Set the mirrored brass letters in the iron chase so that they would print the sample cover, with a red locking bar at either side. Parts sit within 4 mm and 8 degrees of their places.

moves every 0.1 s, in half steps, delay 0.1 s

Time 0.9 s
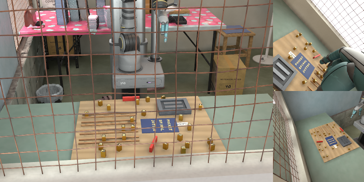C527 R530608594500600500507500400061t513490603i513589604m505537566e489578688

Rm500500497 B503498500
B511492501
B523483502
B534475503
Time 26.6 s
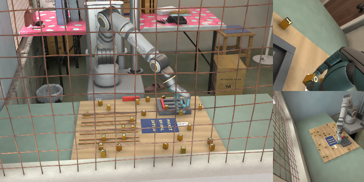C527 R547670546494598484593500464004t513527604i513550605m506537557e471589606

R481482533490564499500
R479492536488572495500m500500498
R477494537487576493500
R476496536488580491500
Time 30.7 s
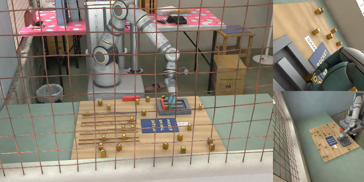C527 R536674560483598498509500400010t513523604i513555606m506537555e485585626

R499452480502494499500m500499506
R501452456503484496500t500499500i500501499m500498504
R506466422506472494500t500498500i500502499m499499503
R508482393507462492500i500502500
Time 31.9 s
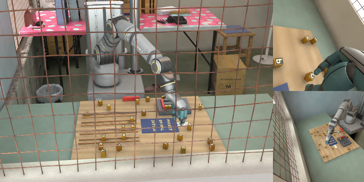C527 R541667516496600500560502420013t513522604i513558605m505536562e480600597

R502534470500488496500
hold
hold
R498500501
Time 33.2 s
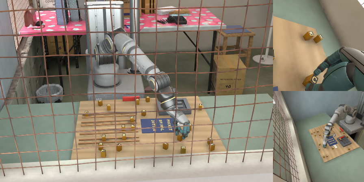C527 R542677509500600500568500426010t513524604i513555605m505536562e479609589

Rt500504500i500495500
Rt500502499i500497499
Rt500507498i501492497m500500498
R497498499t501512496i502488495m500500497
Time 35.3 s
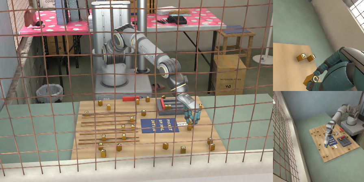C527 R555664510500600500568500426005t513527604i513550605m505538553e492606592

B500554500
B500545500
B500531500
B500514500
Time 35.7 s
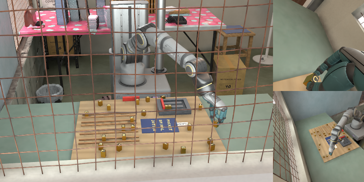C527 R578664513499600500568500426005t513527604i513550605m505538553e514606594

hold
hold
hold
hold
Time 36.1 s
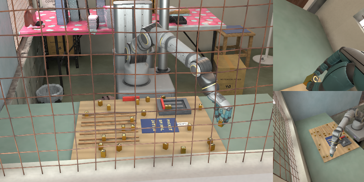C527 R580664513500600500568500426005t513527604i513550605m505538553e517606594

hold
hold
R488498511500484500500
R479500525497464499500
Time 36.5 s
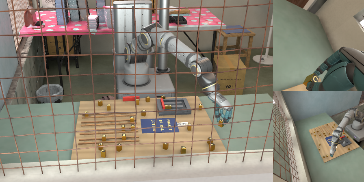C527 R581664513500600500568500427005t513527604i513550605m505538553e517606594

R462500543496438500500
R452502555494420501500
R446502563494408501500
R445502566495404503500
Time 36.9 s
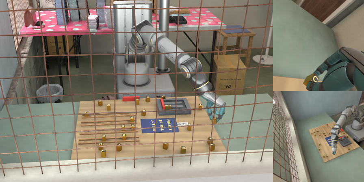C527 R575664520499600497590499457005t513527604i513550605m505538553e508603594

R443500567495402503500
R443502567496402505500
R443502567494402506500
R443502567495402507500
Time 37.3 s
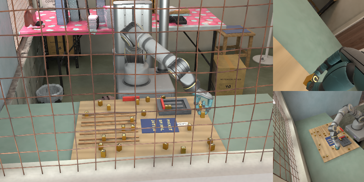C527 R565665532500600492599501514005t513527604i513550605m505538553e496604592

R444500569495402507500
R444500569494402510500
R443500567495402512500
R445500566493402513500
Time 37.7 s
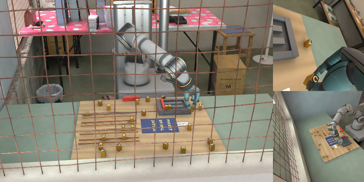C527 R555665544501599488574507567005t513527604i513550605m505538553e492605592

R443500567494404514500
R445500566494406514500
R450500559496416514500
R459500550496428514500
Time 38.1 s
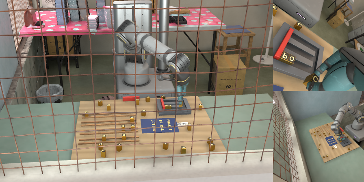C527 R546665555502599484525515596005t513527604i513550605m505538553e491603594

R467504536497446511500
R477508526498462508500
hold
hold
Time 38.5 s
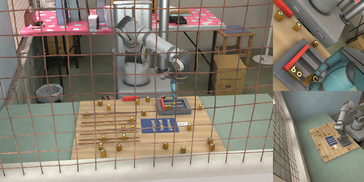C527 R541666561502598483493517598005t513527604i513550605m505538553e490599597

hold
hold
R497502499
R497506499
R497510499501502497500
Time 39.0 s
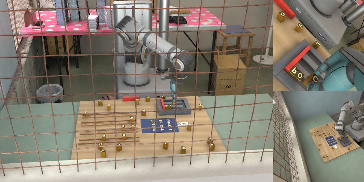C527 R540667562501599483491517598005t513527604i513550605m505538553e490599597

R497512499
R497514499502504495500
R499514498
R500514500
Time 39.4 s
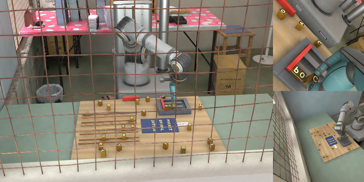C527 R540669561503599483493517598005t513527604i513550605m505538553e490600597

R500512500
R498512501t502513496i502489496
R499510503
R498508505
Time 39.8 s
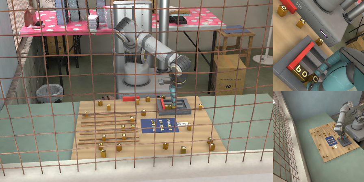C527 R540671561503599484494517598005t513527604i513550605m505538553e489600596

R498504505
R497504504506502499500
R496506497516502500500
R495510491523500501500
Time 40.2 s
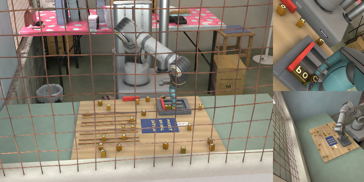C527 R540673562504599485494515599005t513527604i513550605m505538553e489601596

R494510489526500502500
R494508492522500502500t501508498i501493498
R494502494514500501500t500501500i500499500
Rt500499500i500501500
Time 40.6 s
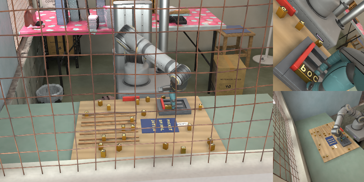C527 R539674561502600499494501600005t513526604i513551605m505538553e491607591

Rt500498500i500501500
Rt500498500i500501500
hold
Ri500501500
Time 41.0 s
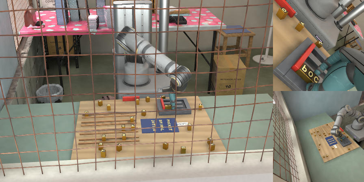C527 R539674561502600501494499600009t512524604i513553605m505538553e491608590

hold
R498496501
R497488504i500502500m500498503
R497484506t500504500i500495500m500499510
Rt500505500m500499509
R496494502i500494500
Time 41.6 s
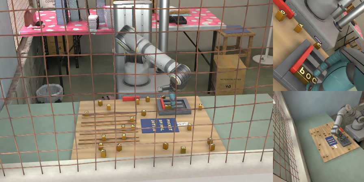C527 R539672562502600501494499600007t512525604i513552606m505536559e491607590

R498498501t500503499i500497499
Rt501508497i501493497m500500499
Rt502513496i502488495m500500497
Rt502515495i502487495
Rm500500497
